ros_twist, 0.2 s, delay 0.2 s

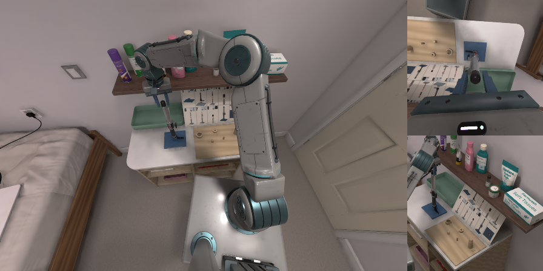R 459 414 1051, 1 1 -100, -38 93 1, 34. Camera -8 158 1534, 53 7 -84, 12 -99 0

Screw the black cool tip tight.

twist: {linear: {x: -0.002, y: 0.002, z: 0.001}, angular: {x: 0.04, y: 0.01, z: -1.88}}
gripper: {position: 0.001}
